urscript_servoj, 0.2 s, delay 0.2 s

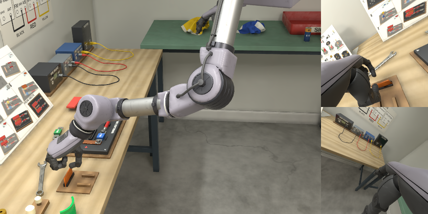R joints -26 60 114 34 -44 31, 407 -473 183, 0 0 -100, 100 0 0, 96, tips 15 -12 123, 26 105 124, 5 106 125, -16 106 122, -40 102 103. L joints -11 35 83 8 -45 48, 398 567 51, -1 0 -100, -80 -60 0, 8, tips 15 -30 108, 22 -63 109, 5 -43 74, -11 -40 66, -27 -38 59. Torso joints 638. Base. Camera -303 1189 704, 46 -76 -46, -86 -50 -3
servoj([-0.4568, 1.0513, 1.9946, 0.6012, -0.7651, 0.5415]) # right
rq_move(0) # right
set_thumb([0.015, -0.012, 0.123]) # right
set_index([0.026, 0.105, 0.124]) # right
set_middle([0.005, 0.106, 0.125]) # right
set_ring([-0.016, 0.106, 0.122]) # right
set_little([-0.040, 0.102, 0.103]) # right
servoj([-0.1935, 0.6155, 1.4545, 0.1483, -0.7860, 0.8357]) # left
rq_move(233) # left
set_thumb([0.015, -0.030, 0.108]) # left
set_index([0.022, -0.063, 0.109]) # left
set_middle([0.005, -0.043, 0.074]) # left
set_ring([-0.011, -0.040, 0.066]) # left
set_little([-0.027, -0.038, 0.059]) # left
set_torso([0.638])
set_base([0.000, 0.000, 0.0000])

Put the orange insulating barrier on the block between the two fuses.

servoj([-0.1517, 0.5648, 1.3518, 0.1168, -0.7202, 0.8033]) # left
set_thumb([0.016, -0.030, 0.108]) # left
set_middle([0.005, -0.044, 0.073]) # left
set_ring([-0.012, -0.040, 0.065]) # left
set_little([-0.027, -0.037, 0.059]) # left
